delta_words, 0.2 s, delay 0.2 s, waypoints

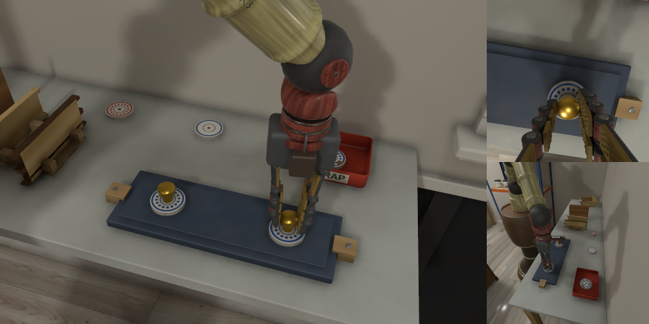R 89 523 449, -1 100 0, 100 1 -7, 27. Camera 585, 2 68 74, 100 -3 0

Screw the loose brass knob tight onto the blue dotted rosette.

R up 1 near 1 tipaway 0 open 33
